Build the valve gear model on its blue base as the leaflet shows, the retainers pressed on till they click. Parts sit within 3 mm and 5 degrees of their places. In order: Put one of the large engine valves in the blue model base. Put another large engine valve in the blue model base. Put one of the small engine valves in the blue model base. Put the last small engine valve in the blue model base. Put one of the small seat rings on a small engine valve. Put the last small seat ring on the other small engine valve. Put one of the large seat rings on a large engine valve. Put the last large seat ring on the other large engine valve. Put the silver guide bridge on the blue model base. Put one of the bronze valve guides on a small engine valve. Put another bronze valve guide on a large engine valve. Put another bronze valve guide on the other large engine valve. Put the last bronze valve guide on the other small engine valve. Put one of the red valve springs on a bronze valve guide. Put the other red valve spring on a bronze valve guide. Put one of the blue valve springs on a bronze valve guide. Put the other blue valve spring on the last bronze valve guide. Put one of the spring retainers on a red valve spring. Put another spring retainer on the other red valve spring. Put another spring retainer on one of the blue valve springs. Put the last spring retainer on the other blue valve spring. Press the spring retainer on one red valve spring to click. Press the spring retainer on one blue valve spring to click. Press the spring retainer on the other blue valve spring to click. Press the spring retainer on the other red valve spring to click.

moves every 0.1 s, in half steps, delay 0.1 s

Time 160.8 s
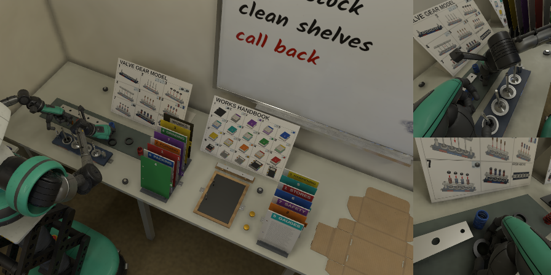C554 R375897540484595528596508526019t517523606i517570607m507544569r490540561l479540556e384834440 L331866526511594466412493453032t515486609i515421610m506456574r490460566l478461559e231819491

R501466493500490500500t500503499m500500497r500500497l500501498
R500454488500484500500t500501499i501497499m500500497r500501498l500501498
R500450484500478500500i500497499m500500499
R498450480500472500500i500496499r499502500
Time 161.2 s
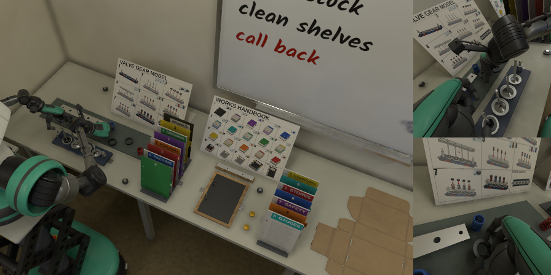C554 R375891538483595527594508532019t517523606i517570608m507544566r490540559l479541553e389835437 L331866527511594466412493453032t515486609i515421610m506456574r490460566l478461559e231819491

R499456478500466500500t500502500m500500501l500500501
R498464476500464500500t500503499
R497468474502464499500i501495498m500500499r500500499l500500499
R497468474502464499500r500500499e550490470
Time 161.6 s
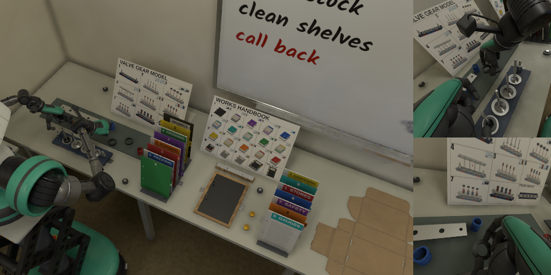C554 R374880533477595522582508556019t517523607i517570608m507544566r490542559l478541554e398835430 L331866527511594466412493453032t515486609i515421610m506456574r490460566l478461559e231819491

R499468473501464502500
R499466473501464502500t500504498m500501498r500501499
R497466474500464500500r500501498l500501499
R498468476500464500500t500503499
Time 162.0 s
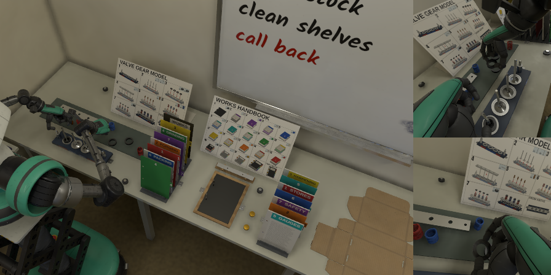C554 R373873526472595515564507576020t517523607i517570608m507545564r490542557l478541552e408833424 L331866527511594466412493453032t515486609i515421610m506456574r490460566l478461559e231819491

R498468476501464502500
R498470476501464502500t500504499i501494498
R498472476500464500500t500503498i501495498
R498472476500464500500t500504498
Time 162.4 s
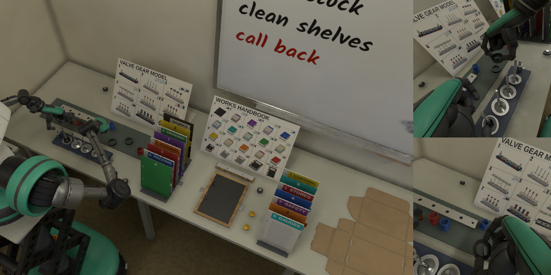C554 R372867521468595508542507591020t517523607i517570608m507545563r490543556l478542551e416829419 L331866527511594466412493453032t515486609i515421610m506456574r490460566l478461559e231819491

R498474476501464502500
R498474476501464502500e532472487
R497474474501464502500
R497476474501466502500
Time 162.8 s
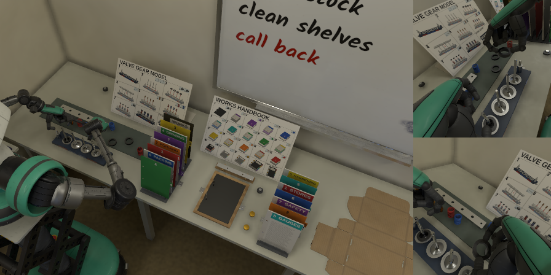C554 R372861515467594500516506599020t517523607i517570608m507545563r490543556l478542551e422824416 L331866527511594466412493453032t515486609i515421610m506456574r490460566l478461559e231819491

R496490477501468502500m500500499
R496506480500470500500
R498534483500474500500t499503499
R499558489501480502500t499501499i500497499m500499502r500500501l501499501
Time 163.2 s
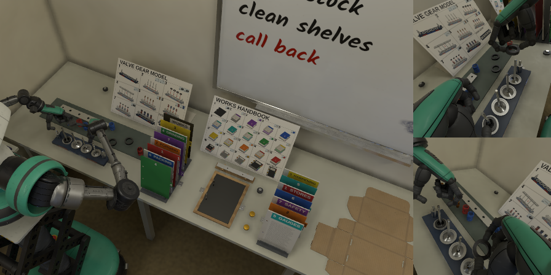C554 R371861510468594493493505600020t517523607i517570608m507545563r490543556l478542551e426821414 L331866527511594466412493453032t515486609i515421610m506456574r490460566l478461559e231819491

R500582491500488500500m500499503r500499502l501499502
R500596496500494500500t500502499i500496499m500499504r500499503
R499590498m500500502
R501576497t500503499i501495498
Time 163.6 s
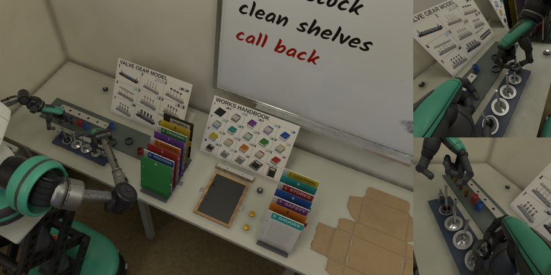C554 R371879509468594490484505599019t516522607i517570608m507544566r490542559l479541553e423824412 L331866527511594466412493453032t515486609i515421610m506456574r490460566l478461559e231819491

R501554497m500500499r500501499
R501534497t500504499m500501498r500501498l500500499
R500516500t500503498
Rt500502499i500497499m500500499
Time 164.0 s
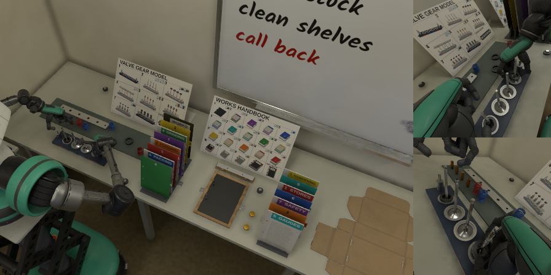C554 R371889508468594490484505599019t516522607i517569608m507544565r490542558l479541553e420828411 L331866527511594466412493453032t515486609i515421610m506456574r490460566l478461559e231819491

Rt500501499m500499501r500499501l500500501
Rm500499502r500499502
R500500500m500500503l501499502
R498504501
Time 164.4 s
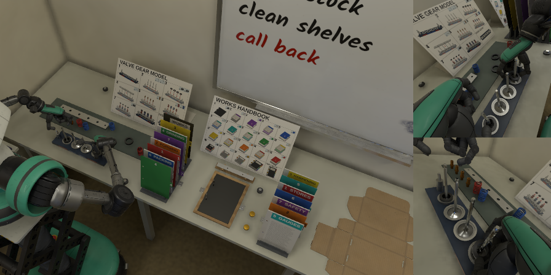C554 R371890508468594490484505599019t517522607i517570608m507544566r490542559l478541553e420828412 L331866527511594466412493453032t515486609i515421610m506456574r490460566l478461559e231819491

R498508501500498500500
R498510501
R500508500
R501504497
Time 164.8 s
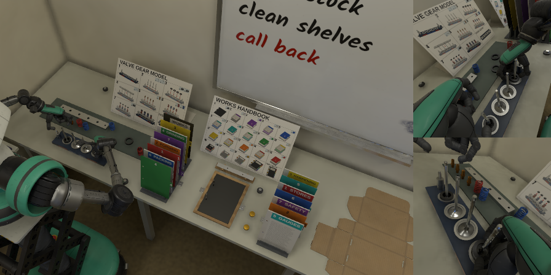C554 R371891509468594490483505598020t517522607i517570608m507544567r490541560l479540554e419829412 L331866527511594466412493453032t515486609i515421610m506456574r490460566l478461559e231819491

R500502496
R501502497
hold
R500502500
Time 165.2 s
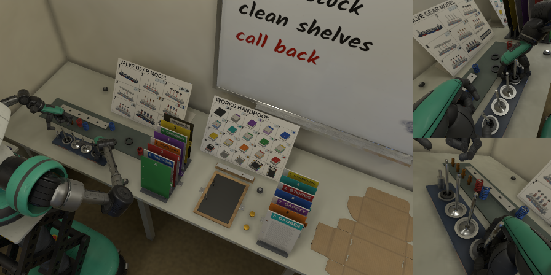C554 R371892508468594490483505598020t517522607i517570608m507544567r490541560l479540554e419829412 L331866526511594466412493453032t515486609i515421610m506456574r490460566l478461559e231819491

hold
R501500497
R501500497
hold
